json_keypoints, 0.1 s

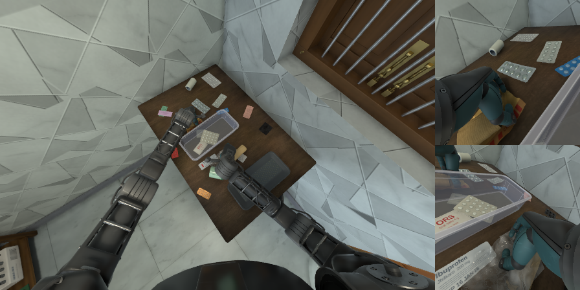R 453 -62 755, 9 17 -98, 86 -52 -1, 18, tips 16 23 106, 17 70 107, 6 44 74, -10 40 66. L 694 76 755, 2 -19 -98, -98 -20 1, 18, tips 17 -23 106, 17 -69 107, 6 -43 74, -10 -40 66. Base. Head -6 69. Camera 216 -5 1519, 36 -4 -93, -10 -99 0
{"right": {"points": [442.3, -81.9, 873.2, 436.4, -52.0, 755.6, 469.2, -71.7, 755.2], "thumb": [16.4, 23.5, 105.9], "index": [17.1, 70.0, 107.1], "middle": [6.3, 43.6, 74.4], "ring": [-10.2, 40.2, 66.1]}, "left": {"points": [691.2, 98.9, 873.0, 675.4, 71.9, 755.6, 712.9, 79.3, 755.0], "thumb": [16.7, -23.1, 106.0], "index": [17.2, -69.3, 107.0], "middle": [6.0, -43.4, 74.1], "ring": [-10.0, -40.2, 65.9]}, "base": [0.0, 0.0, 0.000], "head": [-0.101, 1.198]}

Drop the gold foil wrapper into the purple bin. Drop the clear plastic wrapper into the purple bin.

{"right": {"points": [441.5, -82.6, 864.2, 435.2, -52.7, 746.5, 468.3, -72.6, 746.0], "thumb": [16.5, 23.3, 106.5], "index": [17.0, 70.8, 107.9], "middle": [6.0, 43.7, 74.0], "ring": [-10.2, 40.3, 66.3]}, "left": {"points": [689.8, 98.8, 860.3, 673.3, 72.1, 742.9, 711.3, 79.7, 742.2], "thumb": [16.6, -22.8, 106.8], "index": [17.1, -70.3, 107.8], "middle": [6.0, -43.5, 74.3], "ring": [-10.0, -40.2, 66.0]}, "base": [0.1, 0.0, 0.000], "head": [-0.102, 1.197]}
